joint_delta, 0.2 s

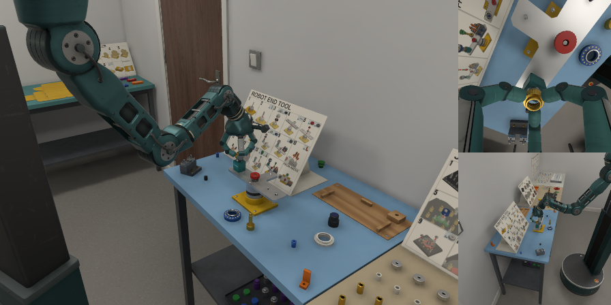R joints 9 28 88 -9 -76 -167, 579 -100 986, -1 0 -100, -92 40 0, 24, tips 0 -22 136, 17 10 136, -17 10 136. Torso joints 789. Base. Camera -353 -639 1529, 76 47 -44, 52 -85 -2

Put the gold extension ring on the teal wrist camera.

R502495503506507496485t500504498i493496496m507495496 B500500500
